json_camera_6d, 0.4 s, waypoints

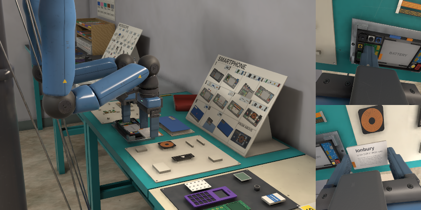R -31 85 1424, 0 95 31, 41 28 -87, 78. L -125 56 1626, 0 95 31, 41 28 -87, 0. Base. Camera 585, 0 -95 -31
{"right": {"position": [-0.031, 0.085, 1.424], "rotation": [0.911, -0.126, 0.392, 0.412, 0.282, -0.867], "gripper": 0.078}, "left": {"position": [-0.125, 0.056, 1.626], "rotation": [0.914, -0.128, 0.386, 0.407, 0.278, -0.870], "gripper": 0.000}, "base": [0.000, 0.000, 0.000]}

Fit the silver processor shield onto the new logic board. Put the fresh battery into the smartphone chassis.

{"right": {"position": [-0.030, 0.085, 1.424], "rotation": [0.911, -0.124, 0.393, 0.412, 0.282, -0.867], "gripper": 0.076}, "left": {"position": [-0.126, 0.049, 1.625], "rotation": [0.914, -0.124, 0.387, 0.406, 0.279, -0.870], "gripper": 0.000}, "base": [0.000, 0.000, 0.000]}
